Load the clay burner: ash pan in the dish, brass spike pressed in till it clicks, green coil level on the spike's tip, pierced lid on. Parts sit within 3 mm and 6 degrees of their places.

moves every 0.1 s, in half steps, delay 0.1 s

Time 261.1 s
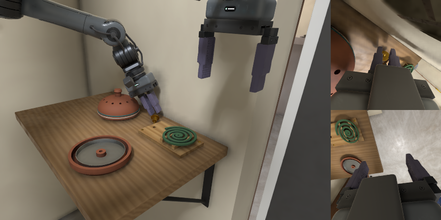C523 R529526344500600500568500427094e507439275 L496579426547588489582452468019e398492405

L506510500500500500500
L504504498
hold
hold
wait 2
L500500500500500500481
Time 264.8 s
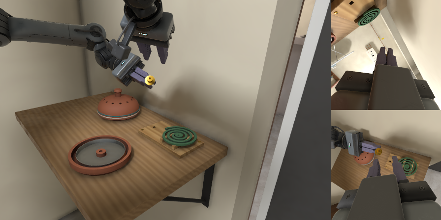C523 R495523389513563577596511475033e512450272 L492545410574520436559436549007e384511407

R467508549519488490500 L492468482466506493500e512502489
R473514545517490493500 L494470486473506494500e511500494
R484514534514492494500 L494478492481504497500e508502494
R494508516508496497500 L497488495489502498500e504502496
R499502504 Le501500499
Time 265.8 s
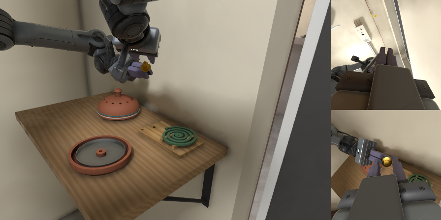C523 R489527401509550586599507485033e512457279 L491538406572498431558448562007e386511405

R501524523 L500500500
R501520517
hold
hold
hold
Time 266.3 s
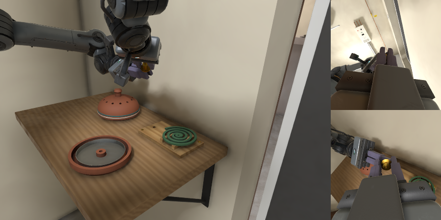C523 R489531405509550586599507485027e511461283 L491538406572498431558448562007e386512405

hold
hold
R500502500
hold
hold
hold
R500500500500500500474
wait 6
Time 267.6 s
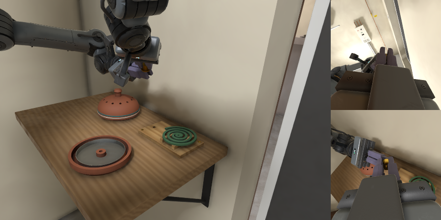C523 R489531405509550586599508486015e511461283 L491538406572498431559448562007e386511405

hold
hold
hold
L500500500500500500513
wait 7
R500492494 L500510506
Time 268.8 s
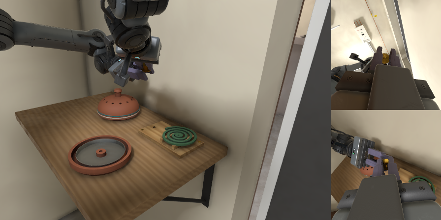C523 R489531405509550586599507485015e511461283 L491538406572498431559448562020e386511405

R498490487497500500500 L499520516
R490510478492500500500 L500534530510498501500
R475534467483500501500e495490506 L497546546521496500500
R462554455476498500500e491488513 L479540559528494501500
R459564447470498500500e490492518 L464522564533494502500
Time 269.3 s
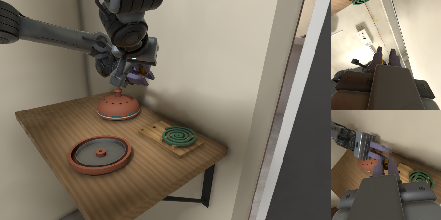C523 R485535399509558581599506485015e510458283 L490546414573506432558442557020e390505406

R459568444469500502500e487496523 L455492554536494502500
R457566443469500502500e485498526 L451464534536494502500
R459564444467500500500e482504532 L448452526537496504500
R459562447467500500500e479504535 L449450521537498506500
R465556452470500500500e478504537 L457454518536500505500
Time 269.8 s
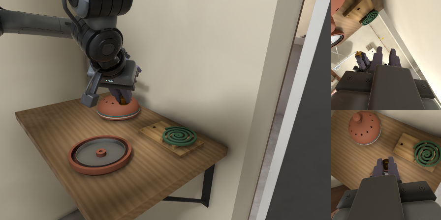C523 R473554383507579561599503484015e506458290 L477540425576530442557427537020e367505415

R469552454469500502500e478504534 L458464517536500505500
R471550458472500502500 L458488514536502505500
R471552461476500500500 L460512512533502505500
R475548467482500500500 L472524510527502506500
R483540477489500501500 L486526506520504505500
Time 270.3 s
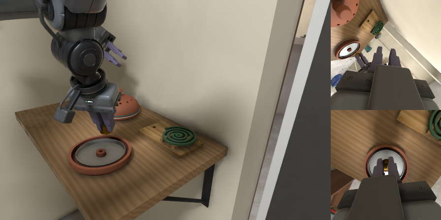C523 R465568371507592539599499484015e501463299 L465536430574551456561422511020e353501417

R494524486 L496514502511502502500
hold
hold
hold
hold
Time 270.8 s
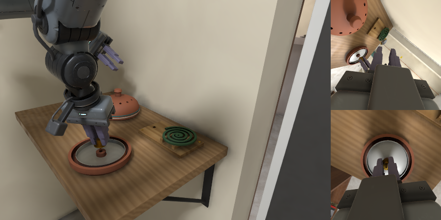C523 R463573369507593535599499484015e501465300 L464539430572555459562422505020e352501417

hold
R500506500
R500514500
R500518500
R500518500
R500520500e505524497
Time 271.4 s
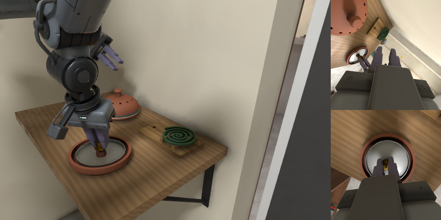C523 R463576369507593536599499484015e501467300 L464539430572555459562422505020e352501417

R500520500e509534492
R501522499e504526498
R500528500 Le506508500
R500530500
hold
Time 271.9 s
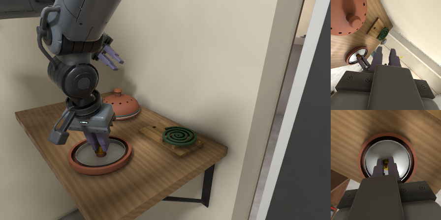C523 R463577369507593536599499484015e502471299 L465539430572555459562422505020e352502417

R501528501
hold
R501526501499500499512
R500514500
R500504500
R500500500
hold
